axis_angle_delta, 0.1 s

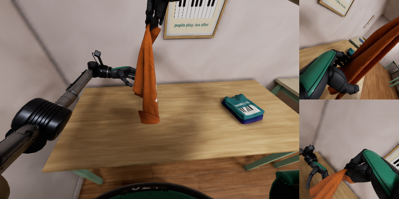R 544 -40 610, 23 28 -93, 85 41 34, 0, tips 14 45 123, 23 51 126, 5 53 126, -12 47 122, -28 49 109. L 555 31 371, -63 -72 -30, -75 66 -1, 73, tips 15 -3 124, 21 -90 125, 4 -91 125, -12 -91 122, -27 -93 108. Base. Camera 82 -5 707, 70 -5 -71, -7 -100 0

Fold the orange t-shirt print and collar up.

right position: 0.0 0.0 0.0; rotation: 0.43 0.13 -0.89 0.1; thumb: 0.8 3.9 -2.6; index: -0.5 -2.7 -1.5; middle: 0.0 -1.5 -0.9; ring: 0.0 0.0 0.0; little: 0.0 0.1 0.0
left position: 0.0 0.0 0.0; gripper: 7.3; thumb: 0.0 0.0 0.0; index: 0.0 -0.1 0.0; middle: 0.0 0.0 0.0; ring: 0.0 0.0 0.0; little: 0.0 0.0 0.0
base: 0.0 0.0 0.0
